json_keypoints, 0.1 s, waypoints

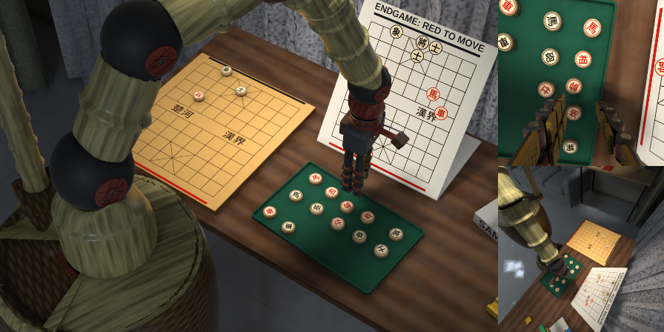R 593 40 105, 0 1 -100, 89 46 0, 40. Base. Camera -164 -852 1449, 32 58 -75, 86 -51 -3
{"arm": {"points": [593.7, 39.4, 225.4, 566.8, 26.8, 105.4, 620.1, 54.2, 105.5]}, "base": [0.0, 0.0, 0.000]}

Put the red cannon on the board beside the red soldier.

{"arm": {"points": [596.3, -0.1, 183.3, 569.3, -13.3, 63.4, 622.9, 13.6, 63.3]}, "base": [-0.2, 0.6, 0.000]}
